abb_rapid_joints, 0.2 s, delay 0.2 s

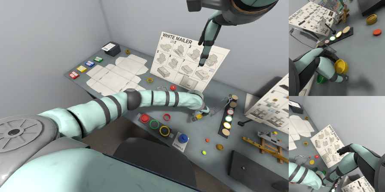R joints 132 58 -84 119 -117 99 -120, 406 -55 427, -1 0 -100, 100 -2 -1, 81, tips 13 -10 103, 18 89 104, 3 90 105. L joints 64 -2 -68 63 63 -56 22, 424 -211 21, 0 0 -100, -37 93 0, 53, tips 13 -7 104, 17 -72 106, 3 -72 106. Torso joints 262. Base. Head 17 52. Camera 118 21 596, 51 18 -84, 29 -96 -3
T_ROB_R: MoveAbsJ [131.9,57.9,-84.5,119.1,-117.1,99.5,-119.7], vmax, fine, tool0;
T_ROB_R: g_MoveTo 80.6;
T_ROB_R: Set_thumb [12.6,-10.3,103.3];
T_ROB_R: Set_index [17.8,89.0,104.3];
T_ROB_R: Set_middle [3.4,89.6,105.3];
T_ROB_L: MoveAbsJ [64.4,-2.0,-68.4,63.1,63.5,-56.3,22.3], vmax, fine, tool0;
T_ROB_L: g_MoveTo 52.7;
T_ROB_L: Set_thumb [12.9,-6.7,104.4];
T_ROB_L: Set_index [17.4,-71.5,105.6];
T_ROB_L: Set_middle [3.5,-72.4,105.6];
Set_torso [262.4];
Set_base [0.0,0.0,0.0];
Set_head [17.1,51.6];

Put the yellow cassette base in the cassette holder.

T_ROB_R: MoveAbsJ [131.9,57.9,-84.4,119.0,-117.0,99.5,-119.7], vmax, fine, tool0;
T_ROB_L: MoveAbsJ [64.5,-1.9,-68.5,63.1,63.6,-56.3,22.3], vmax, fine, tool0;
T_ROB_L: g_MoveTo 42.7;
T_ROB_L: Set_thumb [12.9,-12.7,104.4];
T_ROB_L: Set_index [17.3,-67.5,105.6];
T_ROB_L: Set_middle [3.5,-67.4,105.6];
Set_base [-0.1,-0.1,0.0];
